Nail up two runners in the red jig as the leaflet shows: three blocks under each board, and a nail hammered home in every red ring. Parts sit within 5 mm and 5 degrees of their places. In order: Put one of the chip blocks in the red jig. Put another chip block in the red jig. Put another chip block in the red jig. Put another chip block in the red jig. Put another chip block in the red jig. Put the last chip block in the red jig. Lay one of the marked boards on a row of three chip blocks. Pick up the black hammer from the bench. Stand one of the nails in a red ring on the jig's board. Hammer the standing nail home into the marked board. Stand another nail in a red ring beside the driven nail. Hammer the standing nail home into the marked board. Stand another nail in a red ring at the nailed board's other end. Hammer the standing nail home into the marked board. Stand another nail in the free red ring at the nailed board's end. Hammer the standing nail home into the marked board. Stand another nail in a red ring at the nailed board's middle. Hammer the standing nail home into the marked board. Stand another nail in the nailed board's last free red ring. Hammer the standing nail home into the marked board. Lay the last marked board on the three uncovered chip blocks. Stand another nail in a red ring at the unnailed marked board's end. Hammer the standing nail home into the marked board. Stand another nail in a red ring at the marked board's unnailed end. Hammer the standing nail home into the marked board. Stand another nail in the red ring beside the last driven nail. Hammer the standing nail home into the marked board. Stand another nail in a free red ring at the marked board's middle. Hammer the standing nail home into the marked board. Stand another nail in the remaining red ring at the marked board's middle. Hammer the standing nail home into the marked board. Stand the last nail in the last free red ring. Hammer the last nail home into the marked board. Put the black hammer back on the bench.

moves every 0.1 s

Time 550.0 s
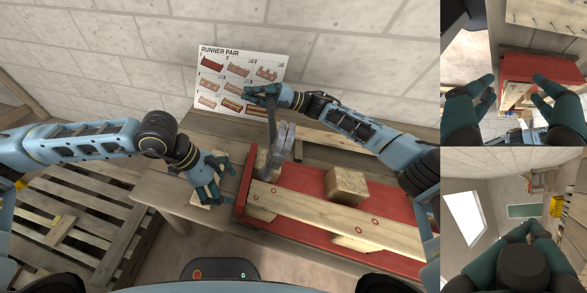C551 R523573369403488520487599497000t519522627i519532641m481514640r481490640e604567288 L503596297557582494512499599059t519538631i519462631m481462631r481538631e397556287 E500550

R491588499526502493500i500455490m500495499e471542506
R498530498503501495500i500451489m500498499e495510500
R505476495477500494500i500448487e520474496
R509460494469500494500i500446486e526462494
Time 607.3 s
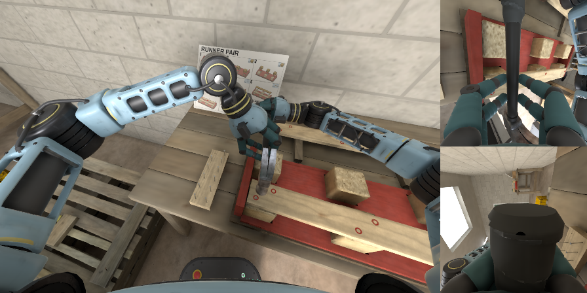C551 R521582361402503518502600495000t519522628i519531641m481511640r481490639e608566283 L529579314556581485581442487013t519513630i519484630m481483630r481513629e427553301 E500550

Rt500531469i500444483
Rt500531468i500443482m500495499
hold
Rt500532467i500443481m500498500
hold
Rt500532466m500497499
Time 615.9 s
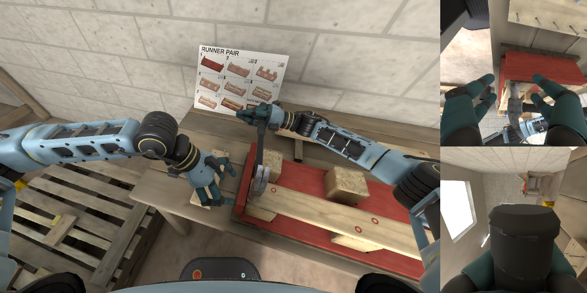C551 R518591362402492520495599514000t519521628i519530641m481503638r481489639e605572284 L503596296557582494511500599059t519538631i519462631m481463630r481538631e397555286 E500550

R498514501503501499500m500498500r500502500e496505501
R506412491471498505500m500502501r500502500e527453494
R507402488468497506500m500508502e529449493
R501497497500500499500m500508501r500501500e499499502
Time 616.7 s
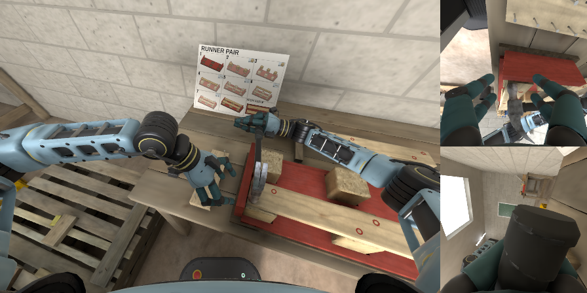C551 R518596362402493520496599516000t519523627i519533641m481511640r481489640e602576283 L503596296557582494511500599059t519538631i519462631m481463630r481538631e397555285 E500550

R507401488470498507500i500452489m500499500
R500497497501500499500i500449488m500501501
R493584506525502493500i500462494m500492499e471542509
R493592508527502493500i500459493e469545510
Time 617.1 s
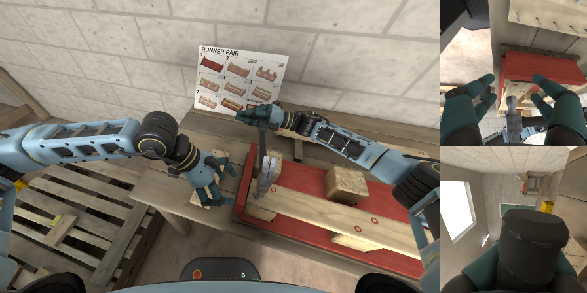C551 R518591363402493520495599513000t519524627i519534641m481511640r481490640e605573284 L503596296557582494511500599059t519538631i519462631m481463630r481538631e397555287 E500550

R498515502504501499500i500456492m500498499e496506501 Le500497500
R505412491471498506500i500453491r500499500e528455491
R507401487470498507500i500451489e529452492
R500497496501500500500i500448488m500501501r500501500e499499501
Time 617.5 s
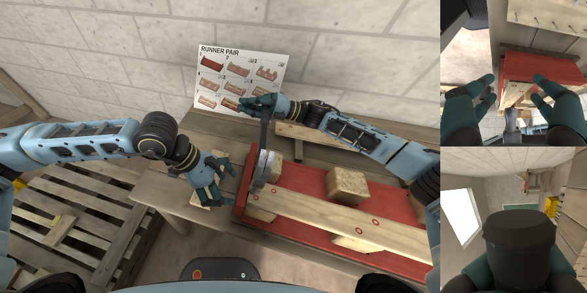C551 R520573360402492520491599494000t519523627i519533641m481515640r481489640e608567283 L503596296557582494511500599059t519538631i519462631m481463630r481538631e396554286 E500550

R493584506526503493500i500447486e471542509
R492592509527503493500i500445485m500496500r500501500e469545509
R500536503506501496500i500443483
R509478495480500498500m500499500r500499500
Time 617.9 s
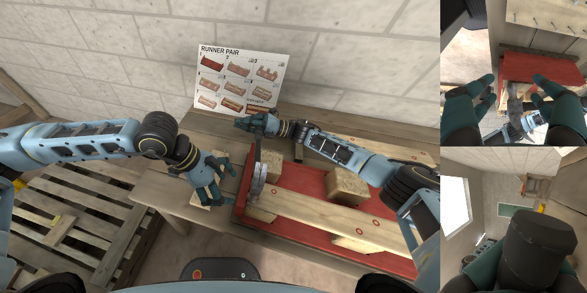C551 R518596362402494520497599513000t519523627i519532641m481510640r481487640e601577284 L503596296557582494511500599059t519538631i519462631m481463630r481538631e397554285 E500550

R514456491471499499500i500442482m500501500r500499500
R511464493478500500500m500502500r500501499
Ri500442481m500498500r500502499
Rm500495499
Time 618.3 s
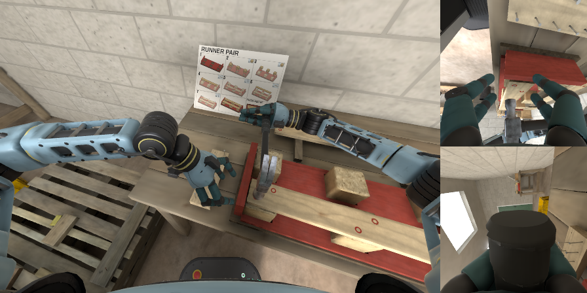C551 R522586361402499521497600492000t519522628i519531641m481519641r481489639e608568283 L503596296557582494511500599059t519538631i519462631m481463630r481538631e396554286 E500550

Rm500494499r500501500 L499500500
Rm500492499
R498473495494499503500m500487498
R497423488490498509500m500486497
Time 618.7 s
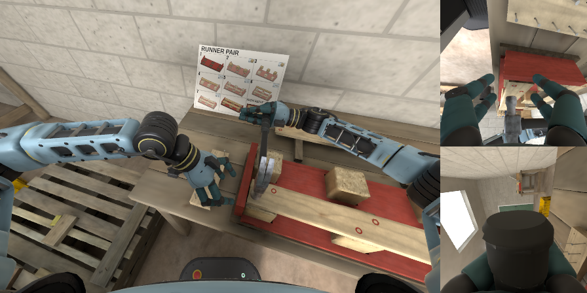C551 R522582361402497520495600492000t519522628i519531641m481518641r481489640e608568282 L503596296557582494511500599059t519538631i519462631m481463630r481538631e396554286 E500550

R493431488499498509500e509482496
R489521497523500501500m500487497e487521505
R487597505537503494500m500490497e468549512
R491595507530503494500m500492498e470547508
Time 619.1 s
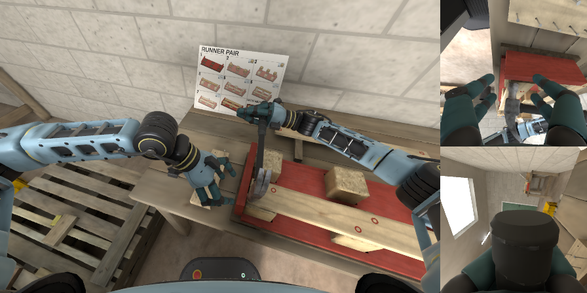C551 R519588361402489518493598519000t519522628i519531641m481505638r481489640e606572283 L503596296557582494511500599059t519538631i519462631m481463630r481538631e397554286 E500550

R498515501503501499500e496507501
R506412491470498505500m500501500e527457491
R507402488468498506500m500504501e529452491
R501497497500500500500m500504501e499499501
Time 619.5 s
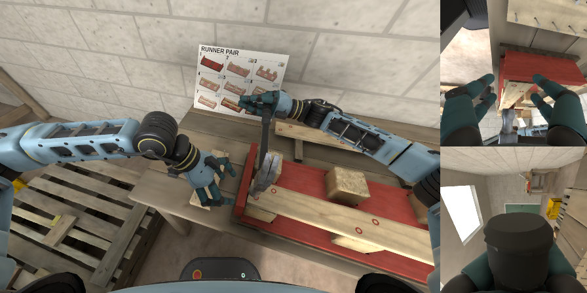C551 R520570359403489519489599499000t519521628i519530641m481510639r481489640e609567282 L503596296557582494511500599059t519538631i519462631m481463630r481538631e396554286 E500550

R494585505525502493500i500461492m500498500e472540510
R493592508527502493500i500459491m500501501
R498515501503501499500i500456490m500502501
R505411491471498506500i500452489
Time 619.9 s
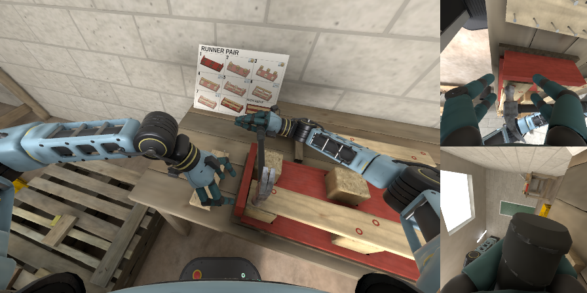C551 R519590360402490518493598517000t519523627i519533641m481510640r481489640e603576283 L503596296557582494511500599059t519538631i519462631m481463630r481538631e396554285 E500550

R506400488469498507500i500449488
R499496497501501500500i500447486m500501500e500498501
R493584505525503493500i500460493e473537510
R493592509527503493500i500457492m500497499
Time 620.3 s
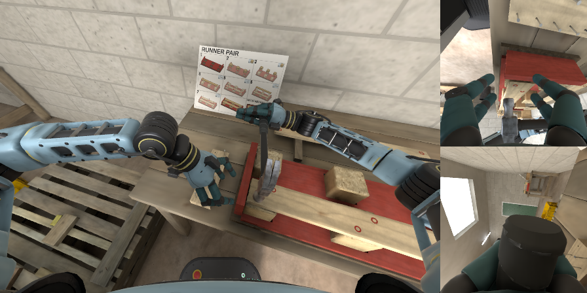C551 R519588361402489519493598518000t519523627i519534641m481513640r481489640e606572284 L503596296557582494511500599059t519538631i519462631m481463630r481538631e397555287 E500550

R499514502503501499500i500455491
R506411491471498506500i500451490m500498499
R507400488470498506500i500449488m500499500
R499496497501500499500i500447487e500498501
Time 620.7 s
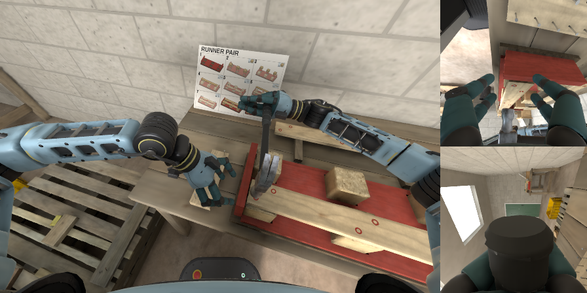C551 R520570359402489519488599499000t519523627i519532641m481516640r481489640e609568282 L503596296557582494511500599059t519538631i519462631m481463630r481538631e396554286 E500550

R493584505525503493500i500446485m500491499e473538510
R493592508527503493500i500444484m500496499
R500539504505501496500i500443483
R508486500476500496500
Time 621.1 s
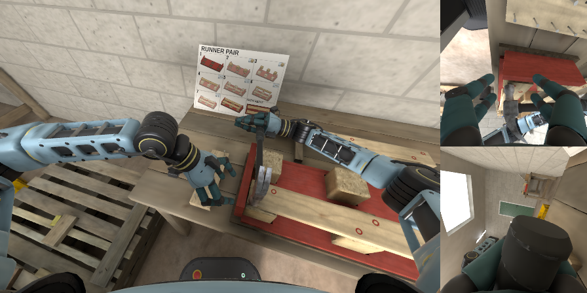C551 R519594361402492519495598517000t519522627i519532641m481509639r481488640e602577283 L503596296557582494511500599059t519538631i519462631m481463630r481538631e397554285 E500550

R513467498466500497500i500442482m500501500
R510473499474500498500
R505487500487500499500
Rm500496500
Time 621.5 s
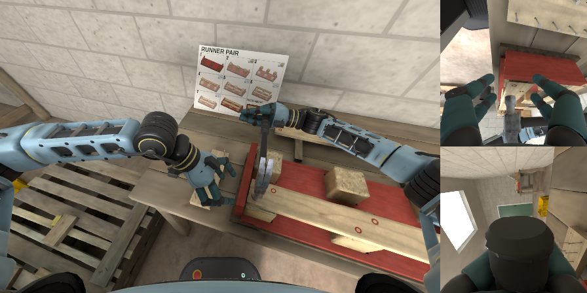C551 R522586362402499520497600492000t519522628i519532641m481516640r481489640e607569283 L503596296557582494511500599059t519538631i519462631m481463630r481538631e396554286 E500550

Rm500496500
hold
Rm500491499 L499499502501501501500t500489500i500511500m500511500r500489500
Rm500489499 L499498510501503502500t500488500i500512500m500512500r500488500
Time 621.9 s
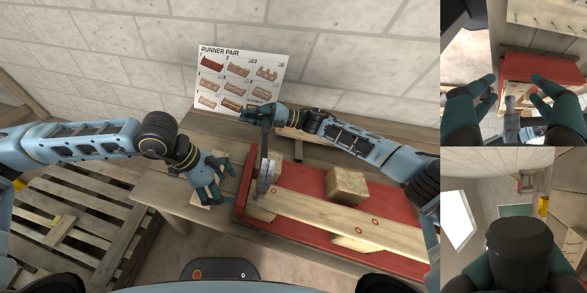C551 R522586362402499520497600493000t519522628i519532641m481520641r481489640e607569283 L503596297557582494512499599049t519532631i519467631m481467631r481533631e397554286 E500550

R502496499494500500500m500487498 L498497524501506504500t500488500i500512500m500512500r500488500
R507491501493501500500m500485498 L497496539501510506500t500488500i500512500m500511500r500488500
R517482502491503501500m500485497 L495496551501512507500t500488500i500511500m500511500r500488500
R529470505488505502500m500485497 L490497556502511506500t500495500i500510500m500510500r500490500
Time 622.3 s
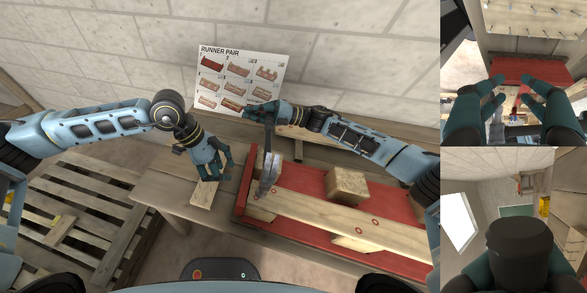C551 R524584362402499521497600491000t519522628i519532641m481516641r481489640e609568282 L502595308551585489522500598023t519519631i519479631m481479631r481521631e402554290 E500550

R538461506486507503500m500484497 L485500556502508505500t500496500i500504500m500504500r500495500
R543455507485508503500m500484496 L478504555t500499500r500499500
R543454507484508503500e516474485 L474507554501502501500t500494498i500506498m500505498r500494498
R544454508484508503500e513474488 L470509554t500499500i500502500m500502500r500499500
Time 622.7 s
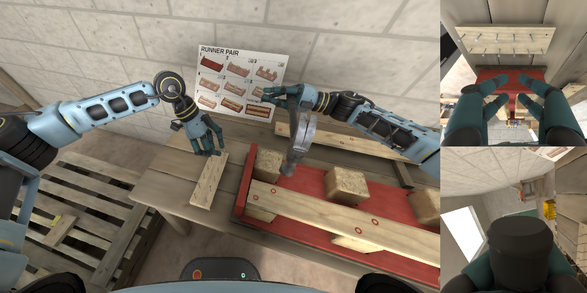C551 R541568366405498532491597478000t519522628i519532641m481508639r481489640e615561276 L494597330547587485529500596011t519513630i519485630m481485630r481514630e406554293 E500550

R536462507486506503500e509478490 L474509545t500496499i500506498m500506498r500494498
R522476504490504502500 L483506528t500502501i500499501m500499501r500501501
R508489500 Li500499501m500499501
hold
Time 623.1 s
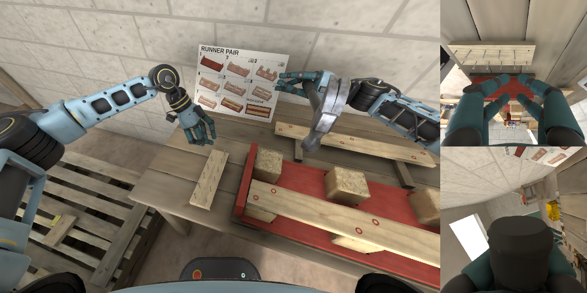C551 R549560368407499536488595471000t519522628i519532641m481507639r481489640e617555273 L489598340547587485529500596012t519514631i519486631m481486630r481513631e408555294 E500550

Rm500492498
R499498498494500500500
R499499499493500500500m500493498
R499499499492500500500m500493498
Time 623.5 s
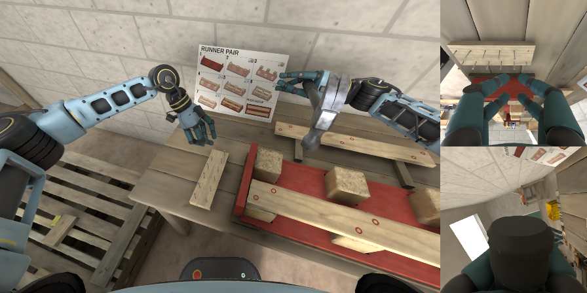C551 R549560368407499536488595470000t519522628i519532641m481508639r481489640e618555273 L489598340547587486529500596013t519515631i519486631m481486631r481514631e408555294 E500550

hold
hold
Rm500492498
R499498498495500501500
hold
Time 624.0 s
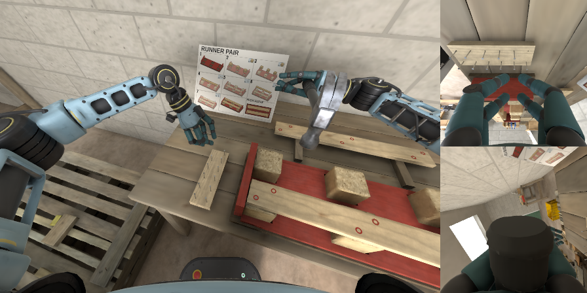C551 R549560368407500536488594469000t519522628i519532641m481508639r481489640e618555273 L489598340546587486529500596013t519515631i519486631m481486631r481514631e408555294 E500550

hold
R498498498495500500500
hold
Rm500493499 L498502499
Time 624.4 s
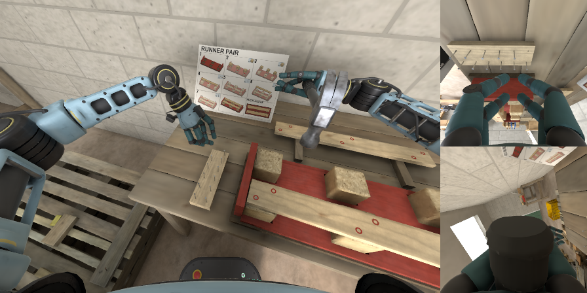C551 R548560368407500536487594468000t519522628i519532641m481509639r481489640e618555273 L489598340546587486529500596013t519515631i519486631m481486631r481514631e408555294 E500550

L497510499
Rm500494499 L496521500
Rm500494499 L495536500
Rm500494499 L494545501
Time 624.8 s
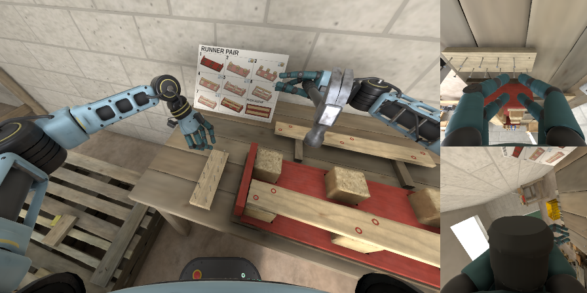C551 R548560368407500536487594468000t519522628i519532641m481514640r481489640e618555273 L487607340546587486529500596013t519515631i519486631m481486631r481514631e408558294 E500550

L494546501
L495540500
L496532499
Rm500490498 L498526498
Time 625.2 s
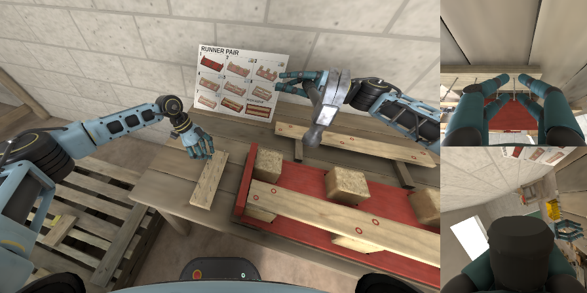C551 R548560368407500536487594468000t519522628i519532641m481515641r481489640e618555273 L486621341547587486529500596013t519515631i519486631m481486631r481514631e408564293 E500550

L499523499
Rm500490498 L499519498
Rm500489497 L499512499
Rm500487497
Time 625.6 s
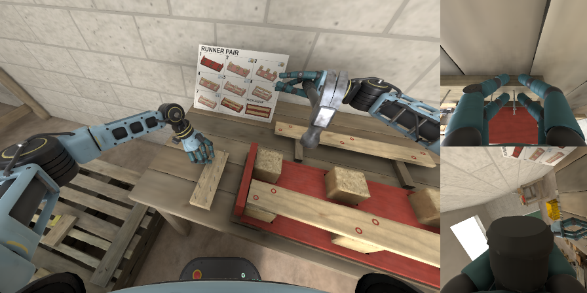C551 R548560368407500536487594468000t519522628i519532641m481511640r481489640e618555273 L486627341547587486529500596013t519515631i519486631m481486631r481514631e409567292 E500550

hold
R499498498495500500500m500489497
hold
hold
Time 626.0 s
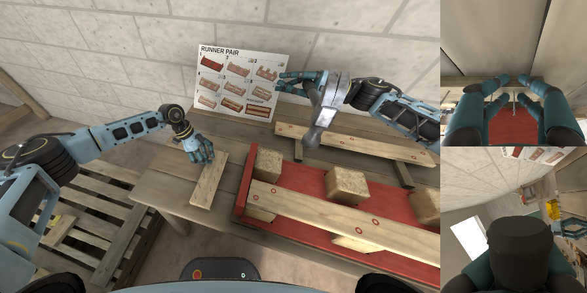C551 R549560368407500536487594468000t519522628i519532641m481508639r481489640e618555273 L486627341546587486529500596013t519515631i519486631m481486631r481514631e409567292 E500550

R499498499m500492498
hold
Rm500493499
hold
hold
